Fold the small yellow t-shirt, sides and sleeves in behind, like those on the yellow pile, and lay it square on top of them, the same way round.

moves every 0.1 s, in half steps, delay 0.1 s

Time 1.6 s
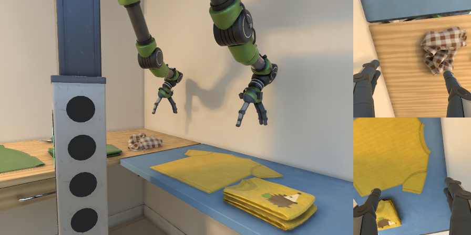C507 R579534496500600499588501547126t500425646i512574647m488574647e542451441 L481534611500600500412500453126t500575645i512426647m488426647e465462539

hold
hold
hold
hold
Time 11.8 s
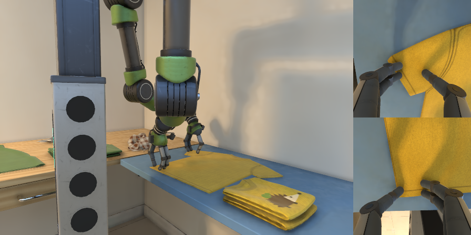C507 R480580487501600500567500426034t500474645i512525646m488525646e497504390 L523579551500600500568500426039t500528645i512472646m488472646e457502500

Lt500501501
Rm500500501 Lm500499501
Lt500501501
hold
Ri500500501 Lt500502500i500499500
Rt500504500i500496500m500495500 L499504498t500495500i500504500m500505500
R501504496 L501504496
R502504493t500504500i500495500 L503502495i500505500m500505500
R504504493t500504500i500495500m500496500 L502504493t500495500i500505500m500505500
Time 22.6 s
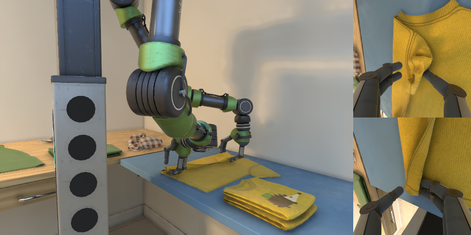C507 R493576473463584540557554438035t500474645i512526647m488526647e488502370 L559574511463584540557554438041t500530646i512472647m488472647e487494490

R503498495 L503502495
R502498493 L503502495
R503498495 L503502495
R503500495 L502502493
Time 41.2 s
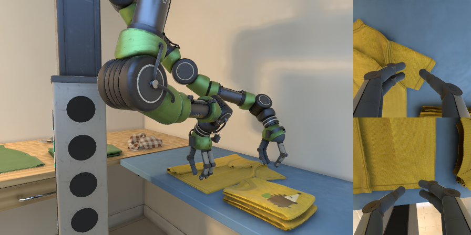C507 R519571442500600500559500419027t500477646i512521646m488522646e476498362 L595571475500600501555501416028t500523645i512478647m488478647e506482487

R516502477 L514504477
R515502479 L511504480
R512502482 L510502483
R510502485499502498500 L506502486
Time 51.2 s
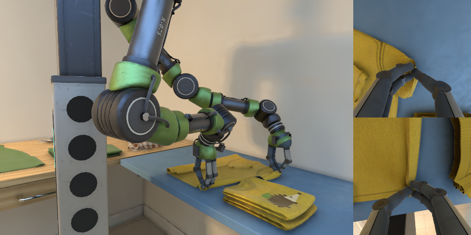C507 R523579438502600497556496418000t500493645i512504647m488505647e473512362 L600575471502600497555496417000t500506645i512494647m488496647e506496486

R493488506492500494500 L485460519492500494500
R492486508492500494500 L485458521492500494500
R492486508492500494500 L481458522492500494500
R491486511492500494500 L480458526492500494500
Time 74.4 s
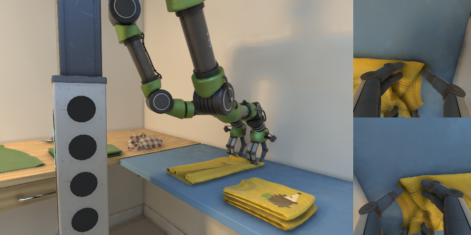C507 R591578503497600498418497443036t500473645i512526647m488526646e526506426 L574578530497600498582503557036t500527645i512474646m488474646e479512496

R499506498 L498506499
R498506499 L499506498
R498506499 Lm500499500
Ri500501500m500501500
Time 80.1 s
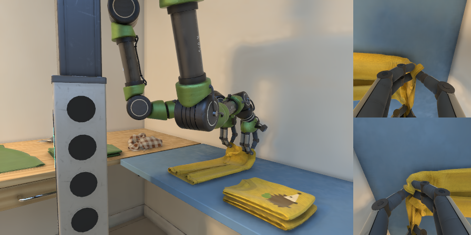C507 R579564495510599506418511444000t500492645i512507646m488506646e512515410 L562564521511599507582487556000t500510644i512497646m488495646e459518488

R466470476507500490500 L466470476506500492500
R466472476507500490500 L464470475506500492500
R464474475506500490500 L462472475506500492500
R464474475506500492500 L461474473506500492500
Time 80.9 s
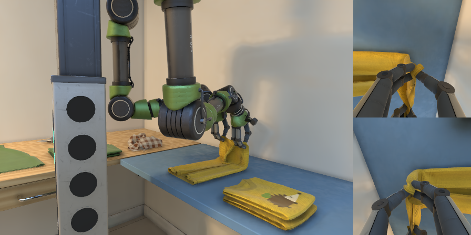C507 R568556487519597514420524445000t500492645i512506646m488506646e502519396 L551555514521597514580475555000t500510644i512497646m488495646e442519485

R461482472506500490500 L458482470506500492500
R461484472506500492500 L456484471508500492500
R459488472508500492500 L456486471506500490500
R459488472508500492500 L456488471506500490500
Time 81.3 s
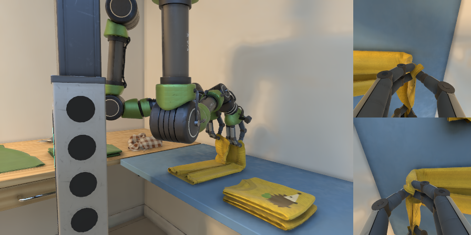C507 R562553483524596517422530446000t500492645i512506646m488506646e497519389 L545552509525595517578469554000t500510644i512497646m488495646e433518484

R461490472506500490500 L459490472506500492500
R471492479 L469492480505500495500
hold
hold
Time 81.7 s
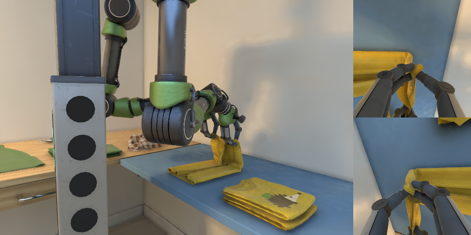C507 R557552479529594520423535446000t500492645i512506646m488506646e494519381 L539550505529593520577464553000t500510644i512497646m488495646e424517485

hold
hold
hold
L498500499
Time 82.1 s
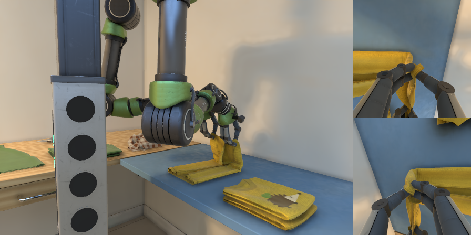C507 R557552479529594520423535447000t500492645i512506646m488506646e494519380 L539550505529593520577464553000t500510644i512497646m488495646e423517486

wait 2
R497498497502500499500 L498498499
L495496497
R492494494501500498500 L492494494501500498500
R490492494501500498500 L490492493
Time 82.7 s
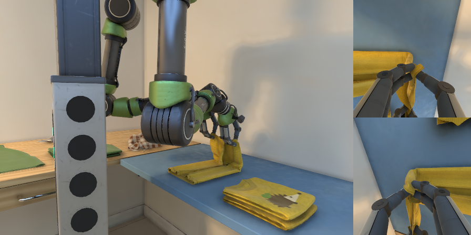C507 R556552479529594520423535447000t500492645i512506646m488506646e494519379 L538550505529593520577464553000t500510644i512497646m488495646e423517486

R487490491503500497500 L487490491503500497500
R487488491503500497500 L485488490503500497500
R484488488503500495500 L482488486503500495500
R482488486503500495500 L479488485503500495500
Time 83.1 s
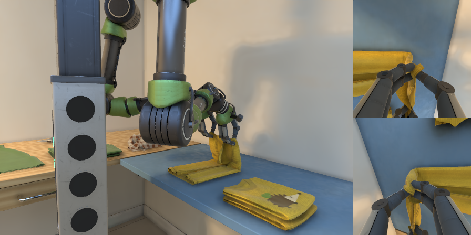C507 R555550478530593521424537447000t500492645i512506646m488506646e493519377 L536549504531593522576462552000t500510644i512497646m488495646e421516486

R477488484504500493500 L474488482503500495500
R474486482 L472488481505500495500
R472490481504502493500 L469490480504500493500
R472492481504502493500 L469494478505500495500
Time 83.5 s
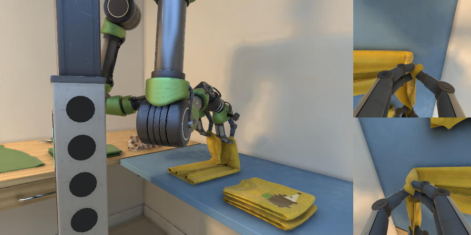C507 R551548475534591523425541448000t500492645i512506646m488506646e492518373 L533547501534591523575459552000t500510644i512497646m488495646e416515488

R471496479504500493500 L469496478505500495500
R471498479505500495500 L467496478505500495500
R471500477505500495500 L467500478504500493500
R469502478507500494500 L467504478504500493500
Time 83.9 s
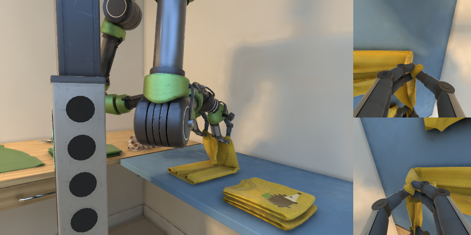C507 R547548472537589525426545449000t500492645i512506646m488506646e492517367 L528546498537589526574455551000t500510644i512498646m488495646e411513492

R466508476506500492500 L466508476504500493500
R464510477506500492500 L464510477504500493500
R464514475504500493500 L464514477504500493500
R466516476504500493500 L464518477504500493500
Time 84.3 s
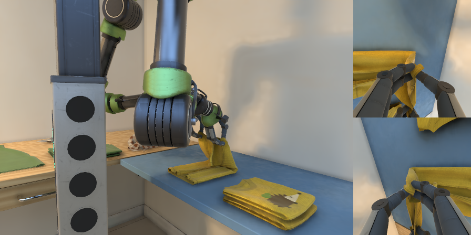C507 R542549469541587528428549451000t500492645i512506646m488506646e492515360 L522547494541587528572451550000t500510644i512498646m488495646e407510498

R466520476504500493500 L466520476504500493500
R468520476505500495500 L466520476505500495500
R469522478505500495500 L469522478505500495500
R471522477 L469524480
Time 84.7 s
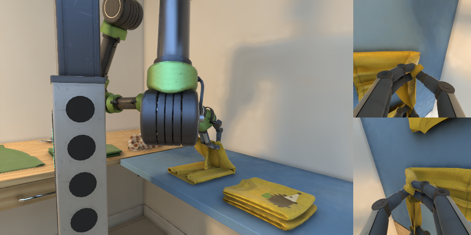C507 R536552465544585530430553452000t500492645i512506646m488506646e495513354 L517551490544585530570447548000t500510644i512498646m488495646e406508507

R471526479503500495500 L469526480503500497500
R471528479 L472528481503500497500
R472532481501500498500 L472532481
R472532481501500498500 L472534483501500498500
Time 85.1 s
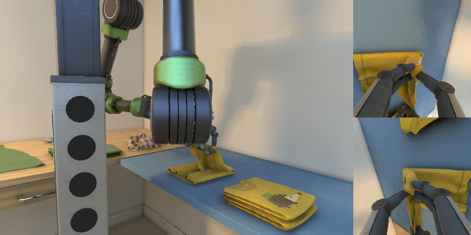C507 R532556462546583531432556453000t500492645i512506646m488506646e499511351 L513555487546583532568444547000t500510644i512498646m488495646e408507514

R474532482 L474536482501500498500
R477532484501500498500 L477534484501500498500
R479532485 L479534485
R482532486 L480534487
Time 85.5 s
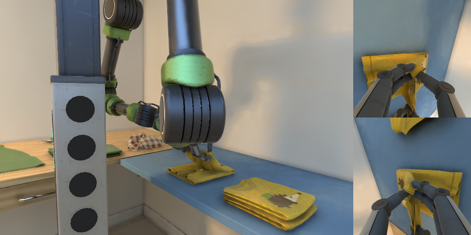C507 R528561459547582532432557453000t500492645i512506646m488506646e504511349 L509561484547582532568443547000t500510644i512498646m488495646e412507519

R484530488 L482532488
R487528489 L485528490
R489524491 L487524491
R492520492 L490522493
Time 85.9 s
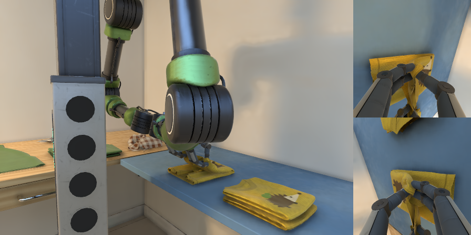C507 R525566457547582532433557453000t500492645i512506646m488506646e506511349 L506566483547582532567443547000t500510644i512498645m488496646e416507521

R492518494 L492518494
R495514495 L495516495
R495512497 L495512497
L495508497
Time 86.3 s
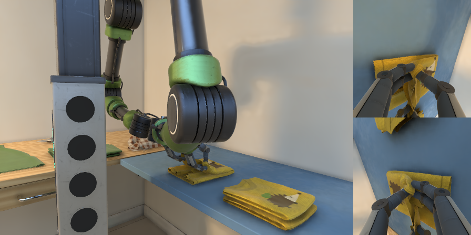C507 R524569456547582532433557453000t500492645i512506646m488506646e508511350 L505569482547582532568443547000t500510644i512498645m488496646e418508522

R498504499
L498502499
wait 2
L500500500
hold
R498500499 L498500499
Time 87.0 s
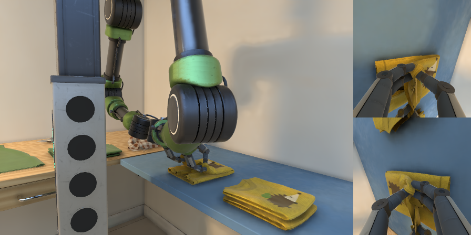C507 R524570456547582532433557453000t500492645i512506646m488506646e508511350 L504570482547582532568443547000t500510644i512498645m488496646e419508522

R497502497 L495502497
R495504495 L493502496
R492504492 L490504494
R487504491 L487504491
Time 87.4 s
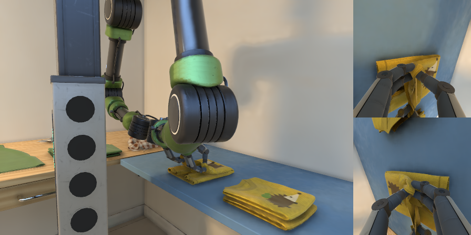C507 R523570456547582532433557453000t500492645i512506646m488506646e508511350 L504570481547582532568443547000t500510644i512498645m488496646e419508522

R485506490 L485506490
R484506488 L485506490
R484506488 L485506490
R485506490 L485504490
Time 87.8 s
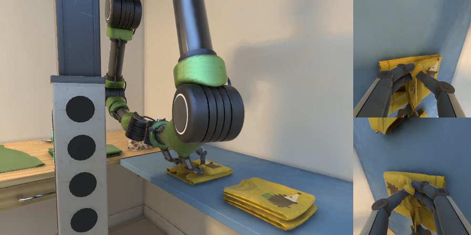C507 R521571454547582532433557453000t500492645i512506646m488506646e510510351 L502571480547582532568443547000t500510644i512498645m488496646e422508524

R487506491 L487504491
R490504493 L490504493
R492502494 L492504494
hold
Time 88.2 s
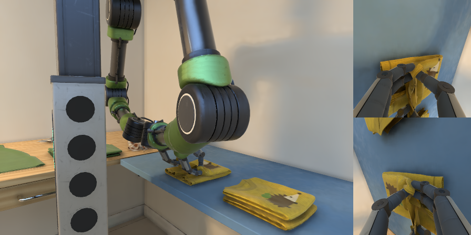C507 R519572453547582532433557453000t500492645i512506646m488506646e513510351 L500572478547582532568443547000t500510644i512498645m488496646e425508525

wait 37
Rt500525485i500482491 Li500517490m500518490
Rt500515491i500491495m500490494 Lt500487493i500507495m500509495
Rt500494498i500509500m500508499 Lt500505499i500488500m500490500
Rt500480500i500521501m500520500 Lt500519501i500476501m500479500
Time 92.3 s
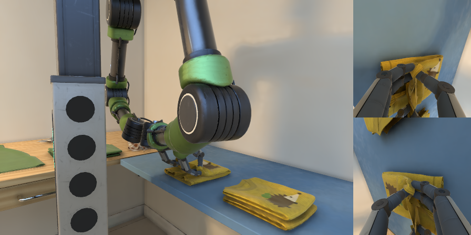C507 R519572453547582532433557453000t500491645i512507646m488506646e513510351 L499572478547582532568443547000t500510644i512496645m488495646e426508525

Rt500477501i500523501m500524501 Lt500522502i500476502m500476501
Rm500518501 Li500482501
Rt500493500i500507500m500508500 Lt500506500i500492500m500492500
Rt500499500m500502500 Lt500501500m500498500
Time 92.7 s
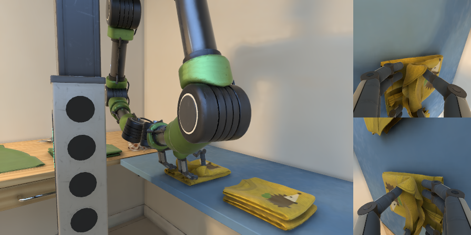C507 R519572453547582532433557453042t500470645i512529646m488529647e513510351 L499572478547582532568443547041t500530645i512472647m488472647e426508525

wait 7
R499498498499500502500 L500498500498500501500
L500498500499500502500
R499498498497500505500 L498496499
R498496501 L498496499497500505500
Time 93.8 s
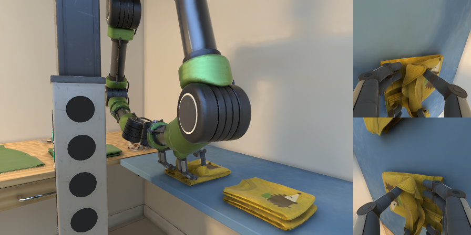C507 R519572453547583532432556453042t500470645i512529646m488529646e513510351 L499572478547583532568444547043t500530645i512471646m488471646e425508525

R498496501497500505500 L498496499497500505500
R498496499497500505500 L498496499495500505500
R498496499495500505500 L498496499495500505500
R497496497495500505500 L497496497496500507500
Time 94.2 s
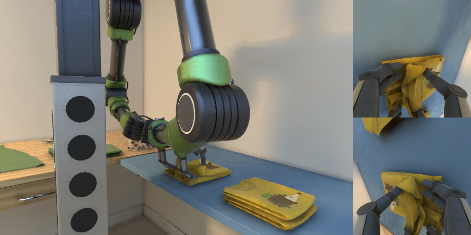C507 R518571453544584531431554452042t500470645i512529646m488529646e512510350 L499571478544584531569446548043t500530645i512471646m488471646e424508525

R495496497496500507500 L497496497496500507500
R495498497494500510500 L495496497494500508500
R495498495493500510500 L495498497493500510500
R495498495491500513500 L493498496491500513500
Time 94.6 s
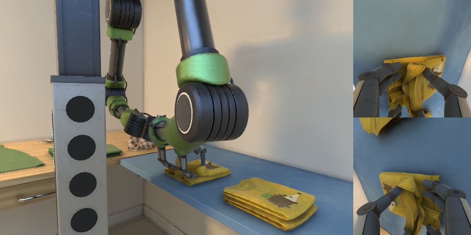C507 R518571452541587528429550451042t500470645i512529646m488529646e512510350 L498571477541587528571450549043t500530645i512471646m488471646e423507525

R492498494490500515500 L492498494490500515500
R490498494488500516500 L492498492488500516500
R490498493488500518500 L490500493488500516500
R488498493488500518500 L487500491488500516500
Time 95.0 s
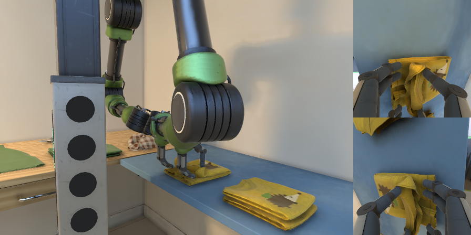C507 R517571451534591523425541448042t500470645i512529646m488529646e510510349 L497571477534591524575459552043t500530645i512471646m488471646e419507524

R487498491490500517500 L485500492488500518500
R485498490490500515500 L485498490488500518500
R482500488488500516500 L485498490490500517500
R482500486488500516500 L482498488490500515500
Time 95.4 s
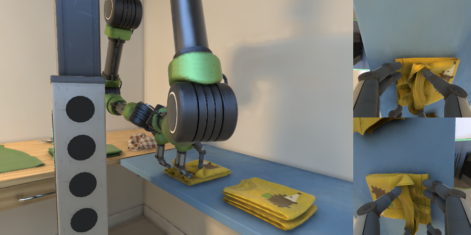C507 R514571450525595518422531446042t500470645i512529646m488529646e507510348 L495571475525595517578470554043t500530645i512471646m488471646e416506523

R480500487488500518500 L482500486488500516500
R479500485490500517500 L479500485488500516500
R479498485490500515500 L479500485488500516500
R479500485489500513500 L479500485490500515500
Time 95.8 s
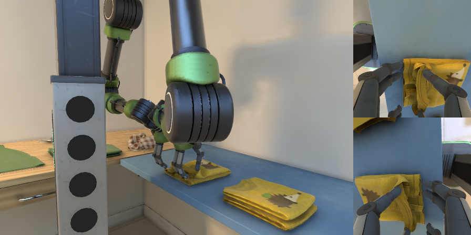C507 R511571448516598511419520445042t500470645i512529646m488529646e506510348 L492571473516598511581480556043t500530645i512471646m488471646e414506522

R480500487489500513500 L481500485491500513500
R480500487491500513500 L482500486491500513500
R482500488493500512500 L482500488493500510500
R484500488493500510500 L482500488493500510500
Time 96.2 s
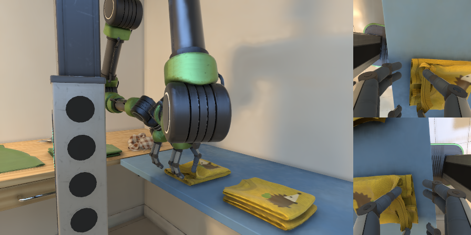C507 R508571445509599506418510444042t500470645i512529646m488529646e505510348 L489571471509599506582490557043t500530645i512471646m488471646e413506522

R485500490494500508500 L485500490494500510500
R485500490494500508500 L487500491494500508500
R487500491496500507500 L489500491496500507500
R490500493496500507500 L490500493495500505500
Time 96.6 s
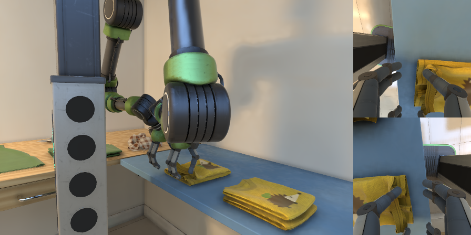C507 R505571443504600502418504443042t500470645i512529646m488529646e505510348 L486571469503600502582496557043t500530645i512471646m488471646e413506521

R494500493 L492500494497500505500
R495500495 L495500495
hold
hold
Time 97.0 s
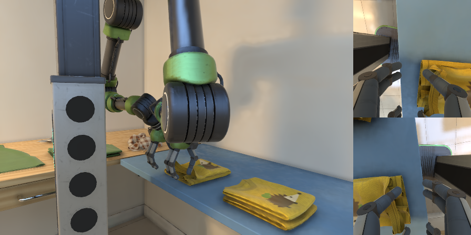C507 R504571442500600500418501443042t500470645i512529646m488529646e505510348 L484571468500600500582500557043t500530645i512471646m488471646e412506521

hold
hold
hold
R500500500
R501502502 L500500500
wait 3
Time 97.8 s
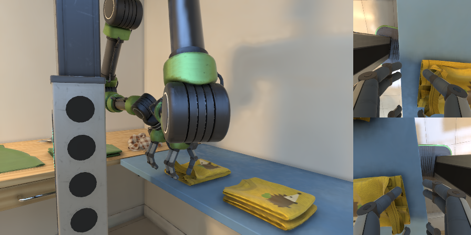C507 R504572442500600500418500443042t500470645i512529646m488529646e505510348 L484571468500600500582500557043t500530645i512471646m488471646e413506521

R499498498t500503500i500496500m500496500 L500498500t500496500i500504500m500504500
R499494498t500504500i500495500m500495500 L500496500m500505500
R499490498t500504500m500495500 L500490500t500496500i500505500
R500486500t500504500i500495500m500495500 L500486500t500496500i500504500m500505500
R501482502t500504500i500496500m500496500 L501482502t500496500i500504500
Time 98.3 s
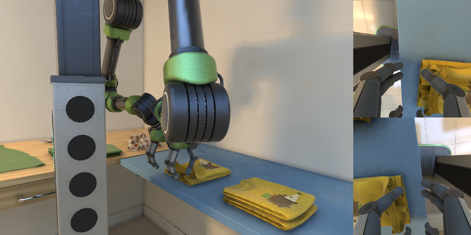C507 R504571442500600500418500443035t500473645i512525646m488525646e505510348 L484571468500600500582500557035t500527645i512474646m488475646e412506521

R502478501t500501500i500499500m500499500 L501480502t500495499i500504499m500504499
R503476503t500508498i500494498m500494498 L503476503t500498500i500502500m500501500
R505474503t500501500i500499500m500498500 L507474502t500495499i500504499m500504499
R507476504t500506498i500495499m500495499 L509476504t500500501i500500501m500500501
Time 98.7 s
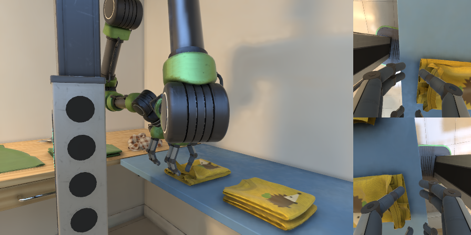C507 R504568443500600500418500443027t500477645i512521646m488521646e504510348 L485568468500600500582500557026t500522645i512479646m488479646e412506521

R508478506t500500501i500500501m500501501 L510478506t500497500i500502500m500503500
R510484507t500498501i500501501m500502501 L512484507t500502501i500499501m500499501
R513490511498500501500 L515490508
R520496513 L522496512498500501500
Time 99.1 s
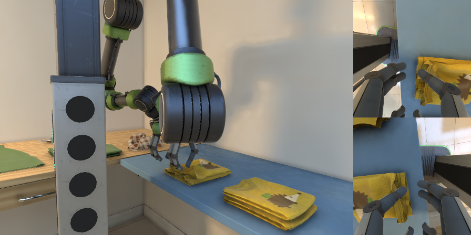C507 R505564444500600500418500443022t500480645i512519646m488519646e503510348 L486564469500600500582500557023t500520645i512480646m488481646e410506519

R528498519499500502500i500501500 L530498519499500502500m500499500
R538500523 L541500526
R545500529 L548500530
R550500532 L553500533498500501500
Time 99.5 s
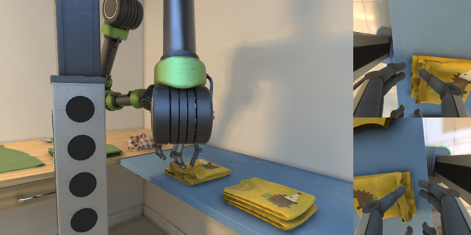C507 R509564446499600499418499443025t500478645i512521647m488521647e499512351 L491564472499600499582501557025t500522646i512479647m488479647e407507513

R553500535498500501500 L556500536
R556500536 L556500538
R555498534 L556498538500500500500
R550498532501500502500 L553498535501500502500
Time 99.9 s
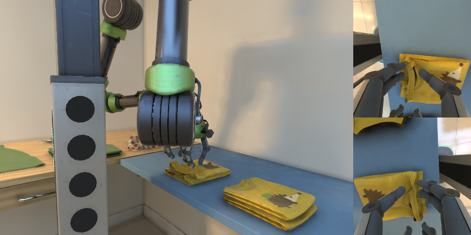C507 R517564452498600499418498443026t500478645i512521647m488521647e493514357 L499564477498600498582502557026t500522646i512479647m488479647e406510501

R546498531501500502500 L548498532
R539500527 L541500526
R533500520498500501500 L531500522500500500500
R523504516 L525504516498500501500
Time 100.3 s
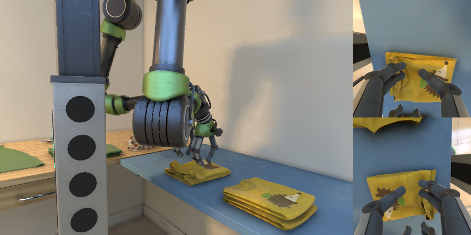C507 R525564457497600498418497443026t500478645i512521647m488521647e491516365 L508564483497600498582503557026t500522646i512479647m488479647e411513493

R518510512499500502500 L518510514499500502500
R515518510499500502500 L515518510499500502500
R515524508 L513524509499500502500
R512530507499500502500 L510530507
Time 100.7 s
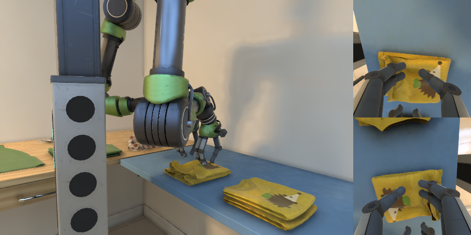C507 R529565459496600497418495443026t500478645i512521647m488521647e491517369 L511565485496600497582505557026t500522646i512479647m488479647e414514490

R510532506 L510532506499500502500
R505532505 L507532504
R503530503 L505530503
R502526501498500501500 L502526501
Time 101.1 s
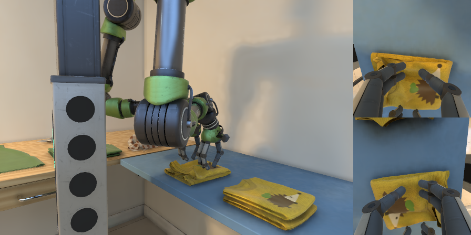C507 R531570460495600497418494443026t500478645i512521647m488521647e491517371 L513570486495600497582506557026t500522646i512479647m488479647e416515489

R502522501 L500522500
R500516500 L500516500498500501500
R500512500 L500512500
hold
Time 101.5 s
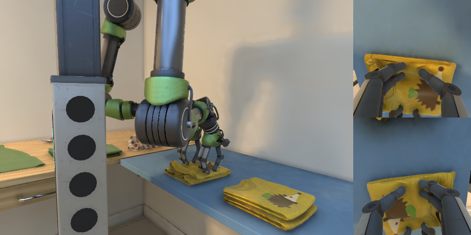C507 R531574461495600496418493444026t500478645i512521647m488521647e492518372 L513574487494600496582507557026t500522646i512479647m488479647e416515488

hold
hold
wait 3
R498502499 L499502498
hold
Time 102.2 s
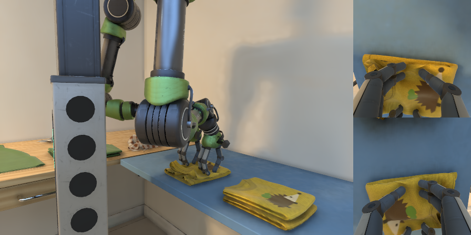C507 R531575461495600496418493444026t500478645i512521647m488521647e492518372 L514575487494600496582507557026t500522646i512479647m488479647e417515488

R498504499 L499504498
hold
R500504500 L498504501
hold
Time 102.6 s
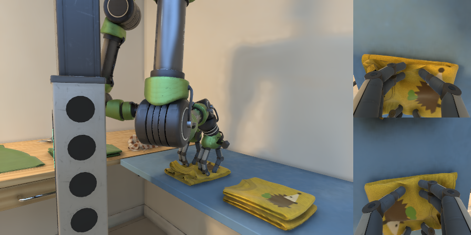C507 R531576461495600496418493444025t500478645i512521647m488521647e492518372 L514576487494600496582507557026t500522646i512479647m488479647e417515488

R500504500 L498504501
hold
hold
Rt500500501 L499502498
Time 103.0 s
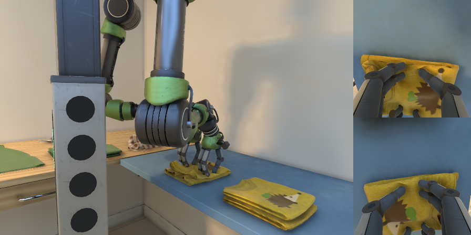C507 R531576461495600496418493444025t500478645i512521647m488521647e492518372 L513576487494600496582507557026t500522646i512479647m488479647e417515488

hold
R499502498
Lt500501500
Rm500501500
hold
Rt500499500
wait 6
R498502499t500490499i500508500m500509500 L498502499t500509500i500490499m500492500
R495502497t500479499i500517500m500520499 Lt500520499i500479499m500483500
Rt500469498i500524500m500531498 L495502497502500499500t500531498i500469498m500476500
